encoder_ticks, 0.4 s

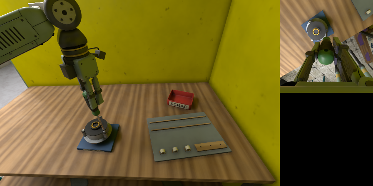R joints -75 116 65 103 58 106 -21, 627 111 248, 0 0 -100, -30 -95 0, 31. Torso joints 607. Base. Camera 359 -165 511, 75 30 -58, 33 -94 -6
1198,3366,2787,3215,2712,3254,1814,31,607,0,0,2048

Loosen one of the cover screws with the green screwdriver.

1194,3370,2792,3222,2704,3244,1197,22,607,0,0,2048
